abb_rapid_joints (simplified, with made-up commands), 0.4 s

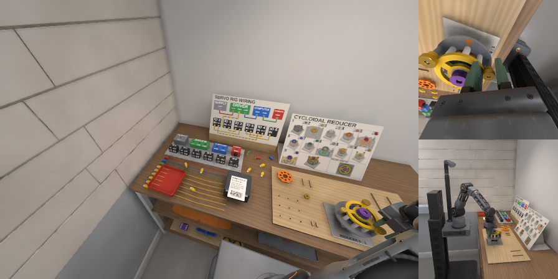R joints 48 26 101 0 53 10, 365 -343 128, 0 1 -100, -86 -51 0, 27. Torso joints 463. Base. Head 18 42. Camera 20 192 697, 71 23 -67, 31 -95 0
MoveAbsJ [48.5,26.0,101.3,0.3,53.0,10.4], v10, fine, tool0;
g_MoveTo 27.4;
Set_torso [462.6];
Set_base [0.0,0.0,0.0];
Set_head [17.9,42.0];

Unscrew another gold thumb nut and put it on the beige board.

MoveAbsJ [47.2,22.9,106.3,0.2,51.2,11.7], v80, fine, tool0;
g_MoveTo 26.7;
